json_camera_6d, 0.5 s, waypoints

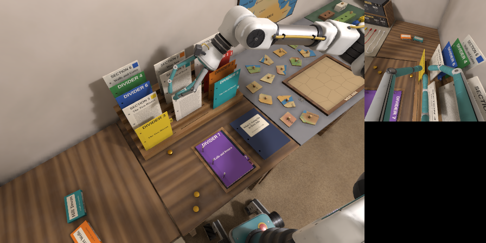R -25 -95 700, -65 62 44, -22 -70 68, 20, tips 0 -16 200, 14 8 199, -14 8 199. Base. Camera 1607, -9 -54 -84
{"arm": {"position": [-0.025, -0.095, 0.700], "rotation": [-0.730, -0.345, -0.589, -0.216, -0.702, 0.679], "gripper": 0.020, "thumb": [0.000, -0.016, 0.200], "index": [0.014, 0.008, 0.199], "middle": [-0.014, 0.008, 0.199]}, "base": [0.000, 0.000, 0.000]}

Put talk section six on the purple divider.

{"arm": {"position": [-0.217, -0.214, 0.719], "rotation": [-0.602, -0.094, -0.793, -0.412, -0.814, 0.409], "gripper": 0.019, "thumb": [0.000, -0.016, 0.200], "index": [0.013, 0.008, 0.199], "middle": [-0.014, 0.008, 0.199]}, "base": [0.000, 0.000, 0.000]}
